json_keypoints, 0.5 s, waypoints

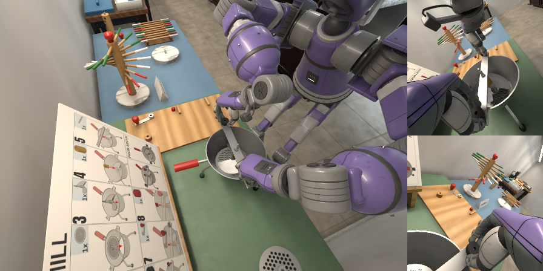R 519 -41 959, 1 0 -100, 9 -100 0, 20, tips 15 29 124, 24 63 126, 7 64 125, -10 42 56. L 601 157 959, 0 -1 -100, -7 100 -1, 20, tips 16 -29 124, 24 -64 125, 5 -63 125, -11 -43 55. Base. Camera 823 220 1448, -35 -44 -83, -78 63 0
{"right": {"points": [517.6, -41.1, 1078.6, 516.7, -21.5, 958.5, 520.3, -61.4, 958.6], "thumb": [14.7, 28.5, 124.2], "index": [23.5, 63.0, 125.6], "middle": [6.6, 64.2, 125.3], "ring": [-9.8, 42.4, 55.7]}, "left": {"points": [601.3, 158.3, 1078.9, 599.8, 177.4, 958.8, 602.8, 137.5, 959.1], "thumb": [15.9, -28.7, 124.2], "index": [23.9, -64.3, 125.2], "middle": [5.5, -63.0, 124.7], "ring": [-10.8, -42.9, 55.5]}, "base": [0.0, 0.0, 0.000]}

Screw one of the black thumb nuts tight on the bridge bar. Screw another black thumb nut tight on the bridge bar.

{"right": {"points": [517.8, -41.3, 1078.7, 516.6, -20.3, 958.7, 520.6, -62.7, 958.8], "thumb": [14.7, 27.4, 124.2], "index": [23.5, 64.1, 125.4], "middle": [6.6, 65.3, 125.2], "ring": [-9.8, 41.6, 55.6]}, "left": {"points": [600.2, 157.3, 1079.0, 598.6, 179.1, 959.0, 602.1, 135.8, 959.0], "thumb": [15.8, -27.5, 124.3], "index": [23.7, -66.4, 125.3], "middle": [5.9, -65.3, 124.8], "ring": [-10.8, -42.9, 55.4]}}
